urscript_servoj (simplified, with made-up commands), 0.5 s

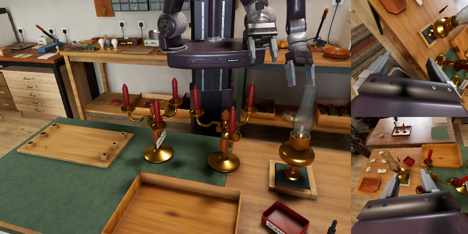R joints -60 12 25 100 -82 45 -56, 425 127 381, 80 0 -60, -1 -100 0, 56. L joints 44 -19 59 129 -53 -26 -139, 301 313 235, 55 5 -83, 43 -87 24, 94. Torso joints 865. Base. Camera 1247 -93 633, -87 -8 -49, -6 100 -5
right: servoj([-1.0396, 0.2151, 0.4439, 1.7457, -1.4235, 0.7769, -0.9737])
right: rq_move(103)
left: servoj([0.7685, -0.3302, 1.0340, 2.2504, -0.9168, -0.4566, -2.4343])
left: rq_move(0)
set_torso([0.865])
set_base([0.000, 0.000, 0.0000])

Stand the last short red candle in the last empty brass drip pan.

right: servoj([-1.1157, 0.0782, 0.4513, 1.8770, -1.3748, 0.8102, -0.9599])
left: servoj([0.7698, -0.3277, 1.0337, 2.2485, -0.9181, -0.4570, -2.4339])
set_base([0.000, 0.000, -0.0001])
